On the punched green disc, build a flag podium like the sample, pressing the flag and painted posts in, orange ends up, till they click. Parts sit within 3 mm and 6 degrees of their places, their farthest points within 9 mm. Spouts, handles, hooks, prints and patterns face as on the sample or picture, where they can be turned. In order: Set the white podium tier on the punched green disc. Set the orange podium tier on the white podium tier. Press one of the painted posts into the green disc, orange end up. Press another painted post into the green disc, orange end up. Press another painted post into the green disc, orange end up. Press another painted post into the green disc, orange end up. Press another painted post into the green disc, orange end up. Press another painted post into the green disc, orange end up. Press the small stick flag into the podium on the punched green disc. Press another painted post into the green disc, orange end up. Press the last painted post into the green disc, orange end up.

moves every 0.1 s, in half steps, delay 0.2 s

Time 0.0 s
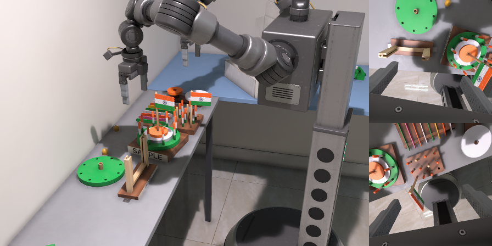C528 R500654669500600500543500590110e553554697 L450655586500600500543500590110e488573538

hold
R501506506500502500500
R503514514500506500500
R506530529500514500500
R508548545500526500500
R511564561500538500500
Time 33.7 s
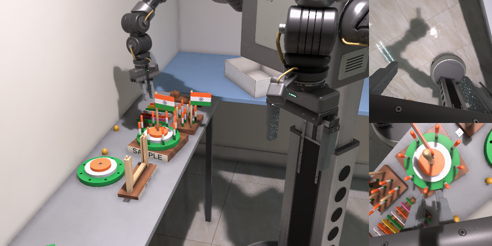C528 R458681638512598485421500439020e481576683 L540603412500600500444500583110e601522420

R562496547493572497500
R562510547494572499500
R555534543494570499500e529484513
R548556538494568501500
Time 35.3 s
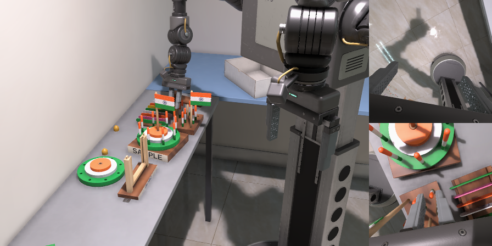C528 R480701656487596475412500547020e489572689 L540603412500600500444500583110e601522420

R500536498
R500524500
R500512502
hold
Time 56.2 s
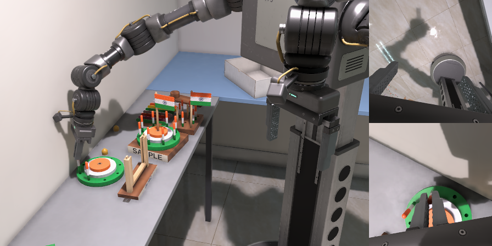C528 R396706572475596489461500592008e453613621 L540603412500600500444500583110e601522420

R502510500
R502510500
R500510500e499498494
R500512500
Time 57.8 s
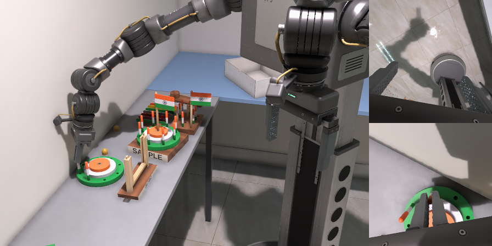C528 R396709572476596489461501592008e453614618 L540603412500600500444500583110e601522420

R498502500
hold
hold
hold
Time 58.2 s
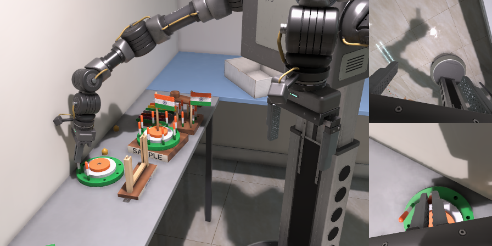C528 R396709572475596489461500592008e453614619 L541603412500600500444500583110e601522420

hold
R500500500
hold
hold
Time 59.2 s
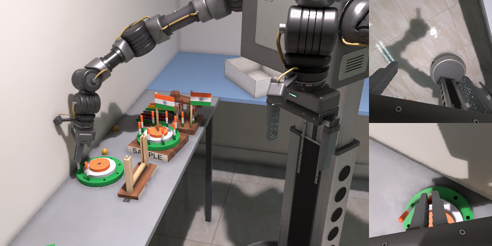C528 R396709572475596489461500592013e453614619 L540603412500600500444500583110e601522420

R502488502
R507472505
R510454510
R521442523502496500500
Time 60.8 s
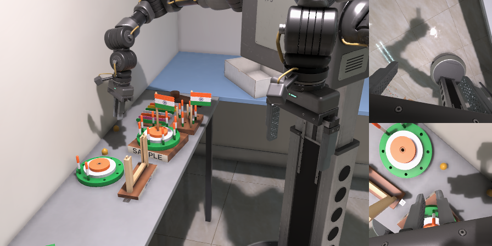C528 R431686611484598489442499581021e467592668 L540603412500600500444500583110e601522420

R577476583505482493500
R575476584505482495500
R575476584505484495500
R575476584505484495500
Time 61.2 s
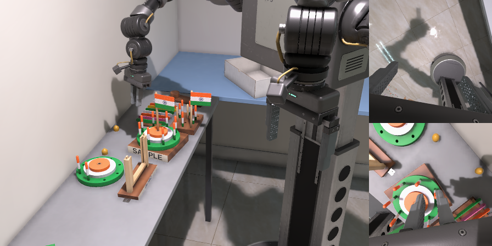C528 R447681629490599491432500574021e478579681 L540603412500600500444500583110e601522420

R575476584505484495500e558430530
R575478584505484495500e562434527
R575484584505484495500
R575496586505486495500 L500500500
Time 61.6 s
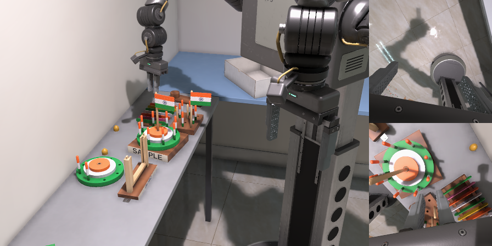C528 R463676646494600494424499565021e490563689 L540603412500600500444500583110e601522420

R572518582503486495500
R560546572504488497500
R547574556504488497500
R534590538506488497500
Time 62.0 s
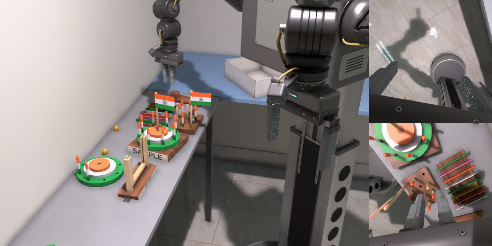C528 R478675664497600496417500556021e500553692 L541603412500600500444500583110e601522420

R519594523504490497500
R510584512504492499500
R505560505
R502534502502498500500
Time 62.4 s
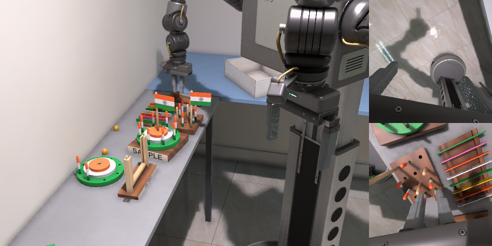C528 R486692673500600499413500549021e494563691 L540603412500600500444500583110e601522420

R502512500
hold
hold
R500500500
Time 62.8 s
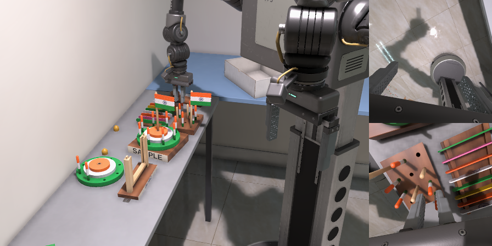C528 R486701673500600500412500547021e489570689 L540603412500600500444500583110e601522420

R500502500
R498508500
R498518500
R500530500
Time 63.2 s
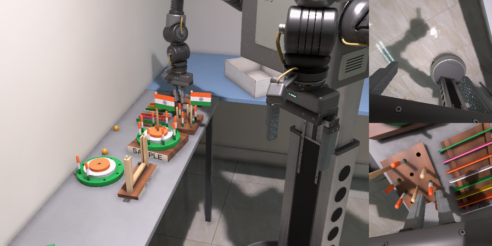C528 R486701673500600500412500547021e489570689 L540603412500600500444500583110e601522420

R500534500
R498528498
R500518500
hold
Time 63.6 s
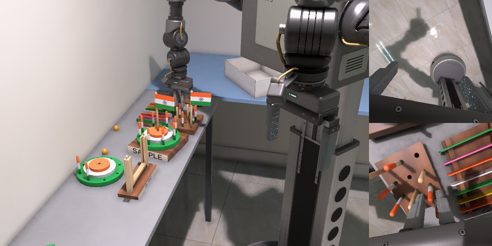C528 R486707673500600500412500547021e487575687 L540603412500600500444500583110e601522420

hold
hold
hold
R500500500500500500480
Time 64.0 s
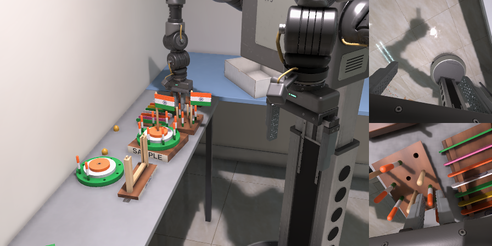C528 R486709673500600500412500547021e486577687 L540603412500600500444500583110e601522420

hold
hold
hold
hold
hold
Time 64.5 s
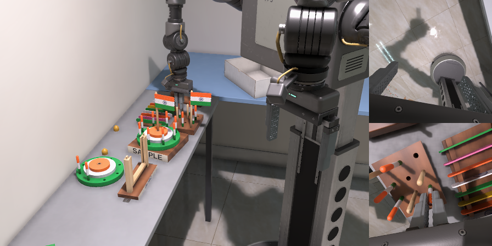C528 R486709673500600500412500547008e486577687 L540603412500600500444500583110e601522420

R500496500
R500486500
R498474500
R498460498
R486450492
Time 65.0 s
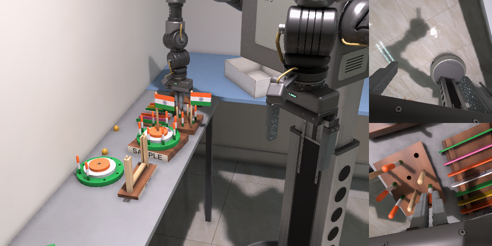C528 R486707673500600500412500547008e486576687 L540603412500600500444500583110e601522420

R460448481
R433454470
R411462460
R400472454
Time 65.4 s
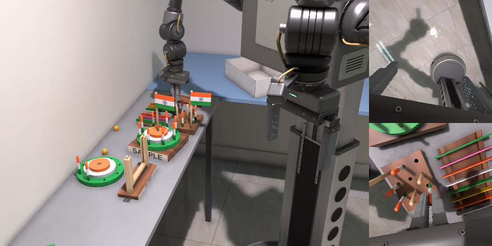C528 R481697671500600500412500547008e490569689 L541603412500600500444500583110e601522420

R397480450
R400484445
R407488436
R415492424
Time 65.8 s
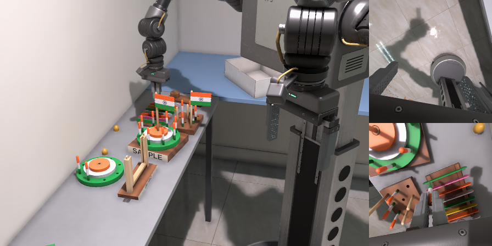C528 R460691661500600500412500548008e487571688 L540603412500600500444500583110e601522420

R425494412
R435498404
R448502398e442544442
R457504392
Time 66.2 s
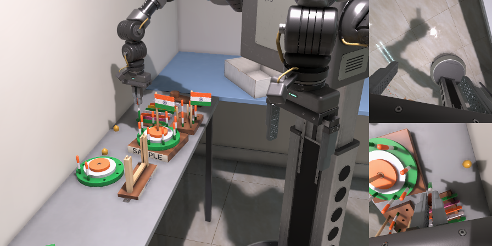C528 R443690645500600500412500548008e478581681 L540603412500600500444500583110e601522420

R463504389
R471508389
R473510387
R473508389
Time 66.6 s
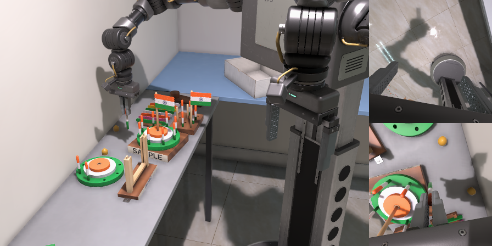C528 R435691622500600500412500548008e466590667 L540603412500600500444500583110e601522420

R475508389
R473508387
R475508389
R475508387
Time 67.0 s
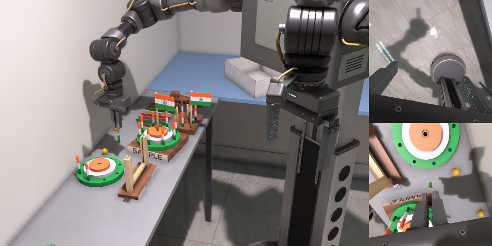C528 R429693599500600500412500547008e456598649 L540603412500600500444500583110e601522420

R475510387
R475516391e479512386
R478526402e488514392
R482532424
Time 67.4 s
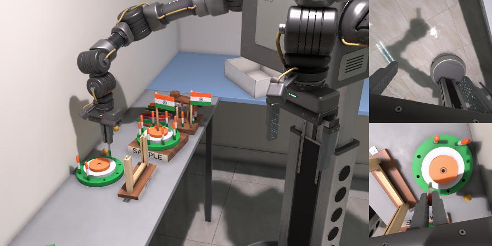C528 R424695576500600500412500548008e450603628 L540603412500600500444500583110e601522420

R492534457
R497528484
hold
R500504502
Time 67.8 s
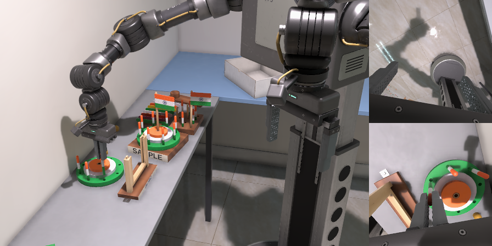C528 R421701562500600500412500548008e449606609 L540604412500600500444500583110e601522420

hold
hold
hold
hold
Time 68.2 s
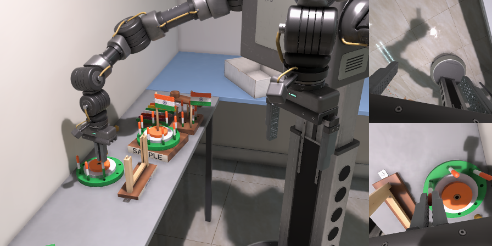C528 R421702562500600500412500548008e449608609 L540603412500600500444500583110e601522420

R498502502
R498508502
R498512500
R500512500
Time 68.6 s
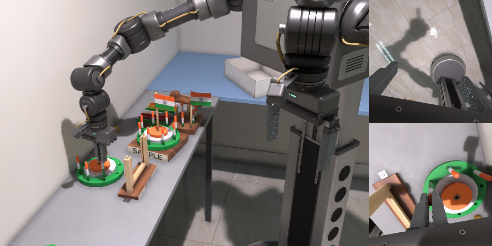C528 R421703562500600500412500548008e449608609 L540603412500600500444500583110e601522420

R500510500
R500510500
R500510500
R500512500
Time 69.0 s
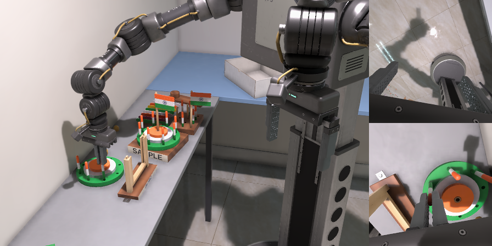C528 R420705562500600500412500548008e450609608 L540604412500600500444500583110e601522420

R500512500
R502512500
R500510500
R500510500
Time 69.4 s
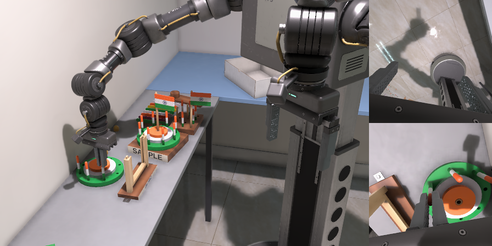C528 R420708562500600500412500548008e450610607 L540603412500600500444500583110e601522420

R500510500
R500512500
R500516500
R500520500
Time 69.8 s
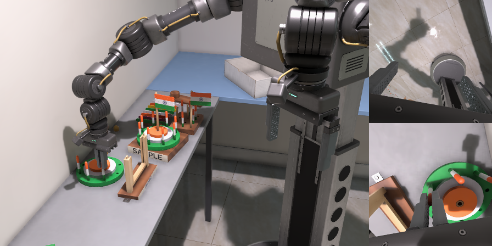C528 R420709562500600500412500548008e451611606 L541603412500600500444500583110e601522420

R500524502
R500526500
R500532500
R500536500
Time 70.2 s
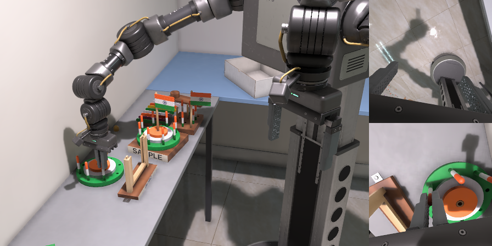C528 R420709562500600500412500548008e451611605 L541603412500600500444500583110e601522420

R496504501
R498504500
hold
hold
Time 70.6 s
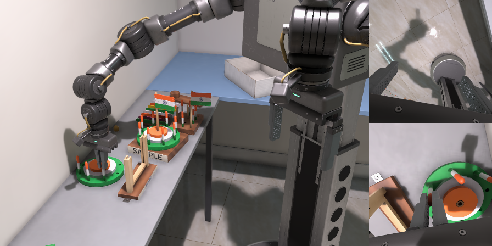C528 R420709562500600500412500547008e451612605 L541604412500600500444500583110e601522420

hold
hold
R498500500
hold
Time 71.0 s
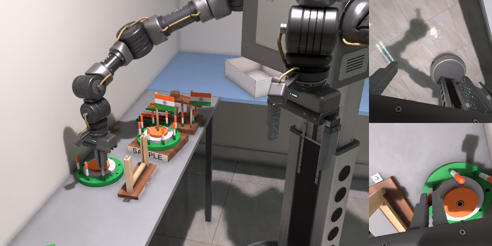C528 R420709562499600500412499548008e451612606 L541603412500600500444500583110e601522420

hold
hold
hold
R500500500500500500513
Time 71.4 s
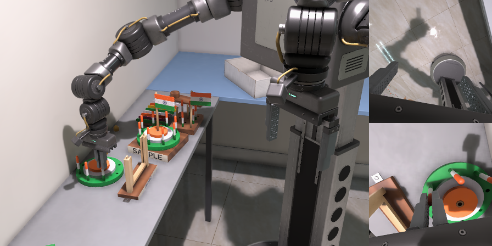C528 R420709562500600500412500548008e451611606 L540603412500600500444500583110e601522420

hold
hold
hold
R502496500
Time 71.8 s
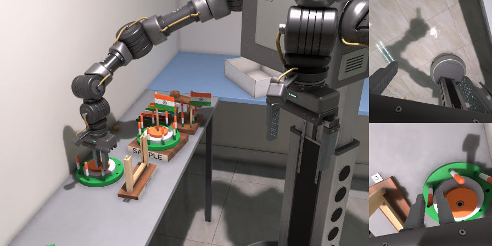C528 R420709562500600500412500548021e451611606 L540603412500600500444500583110e601522420

R502486500
R503468504
R505446513
R506432533
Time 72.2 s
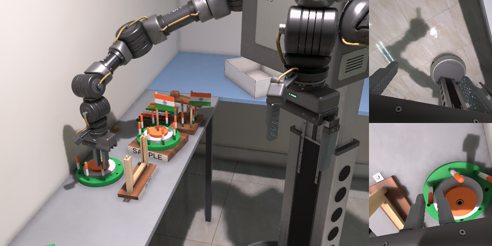C528 R420708562500600500412500547021e451611606 L540603412500600500444500583110e601522420

R512434565500498500500e491456583
R519444590e496450600
R524456605e509458610
R527462611e519466610
